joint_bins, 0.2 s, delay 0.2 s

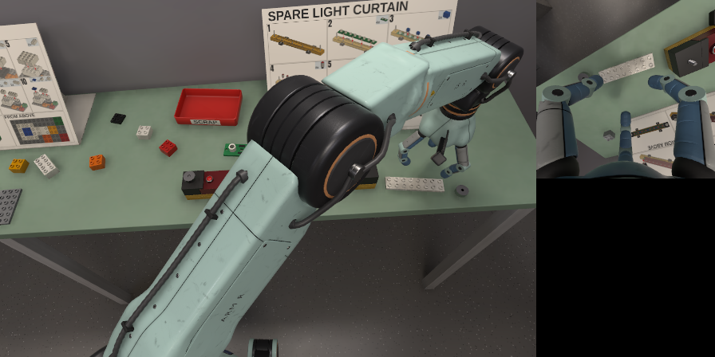R joints 52 44 62 8 68 -87, 383 -497 102, 0 0 -100, 84 54 0, 72, tips 0 -44 146, 38 22 146, -38 22 146. Torso joints 253. Base. Camera -29 -196 722, 53 5 -85, -3 -100 -7

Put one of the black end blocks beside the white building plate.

116 119 145 127 119 175 130 128 128 128 128 128 128 128 128 128 128 128 128 128
